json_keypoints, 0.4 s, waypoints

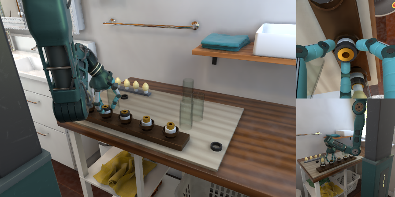R 337 132 84, 1 0 -100, -72 69 0, 41, tips 0 -29 152, 25 15 152, -25 14 153. Base. Camera -256 -492 528, 74 51 -44, 55 -84 -4
{"arm": {"points": [336.4, 132.1, 203.9, 359.1, 111.1, 84.0, 315.1, 153.6, 83.8], "thumb": [0.0, -29.1, 152.1], "index": [25.1, 14.5, 152.1], "middle": [-24.7, 14.3, 152.7]}, "base": [0.0, 0.0, 0.000]}

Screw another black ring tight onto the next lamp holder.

{"arm": {"points": [336.4, 131.7, 207.8, 360.5, 109.1, 87.9, 313.4, 154.6, 87.8], "thumb": [0.0, -30.3, 152.1], "index": [27.3, 15.2, 152.2], "middle": [-27.2, 15.8, 152.7]}, "base": [-0.1, 0.0, 0.000]}
